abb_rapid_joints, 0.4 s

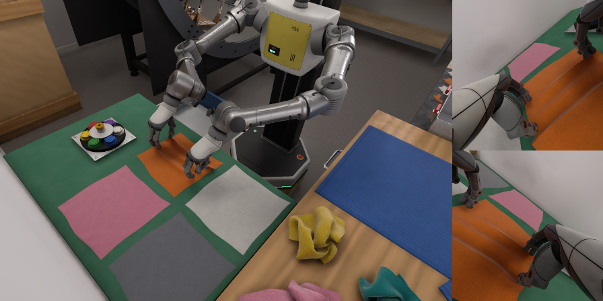R joints 65 26 -56 77 34 -75 60, 814 -72 852, 4 0 -100, 100 -1 4, 47, tips 13 19 134, 25 82 135, 7 83 135, -11 43 72. L joints 78 39 -72 58 -113 51 -145, 827 128 852, 3 -1 -100, -99 11 -4, 47, tips 13 -19 134, 25 -83 136, 7 -82 135, -11 -44 71. Torso joints 627. Base. Camera 1261 582 1593, -55 -43 -71, -65 75 6
T_ROB_R: MoveAbsJ [64.8,26.5,-55.9,77.1,33.7,-74.7,59.9], vmax, fine, tool0;
T_ROB_R: g_MoveTo 47.1;
T_ROB_R: Set_thumb [13.4,19.0,134.4];
T_ROB_R: Set_index [25.3,82.0,135.3];
T_ROB_R: Set_middle [6.6,82.7,135.2];
T_ROB_R: Set_ring [-10.6,43.5,71.6];
T_ROB_L: MoveAbsJ [78.5,39.3,-72.4,57.9,-113.0,51.5,-144.8], vmax, fine, tool0;
T_ROB_L: g_MoveTo 47.0;
T_ROB_L: Set_thumb [13.5,-19.3,133.8];
T_ROB_L: Set_index [25.3,-82.9,135.6];
T_ROB_L: Set_middle [6.8,-82.3,135.1];
T_ROB_L: Set_ring [-10.7,-43.6,71.4];
Set_torso [627.3];
Set_base [0.0,0.0,0.0];

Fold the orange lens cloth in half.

T_ROB_R: MoveAbsJ [64.6,26.1,-56.1,76.2,33.5,-73.9,59.7], vmax, fine, tool0;
T_ROB_R: g_MoveTo 38.0;
T_ROB_R: Set_thumb [13.7,22.8,134.2];
T_ROB_R: Set_index [25.3,79.5,135.2];
T_ROB_R: Set_middle [6.6,80.2,135.1];
T_ROB_R: Set_ring [-10.6,43.5,70.6];
T_ROB_L: MoveAbsJ [78.1,38.9,-72.5,57.1,-113.0,50.9,-145.2], vmax, fine, tool0;
T_ROB_L: g_MoveTo 36.8;
T_ROB_L: Set_thumb [13.6,-22.2,133.8];
T_ROB_L: Set_index [25.2,-79.4,135.5];
T_ROB_L: Set_middle [6.8,-79.8,135.1];
T_ROB_L: Set_ring [-10.7,-42.6,71.4];
Set_base [-0.1,0.0,0.0];
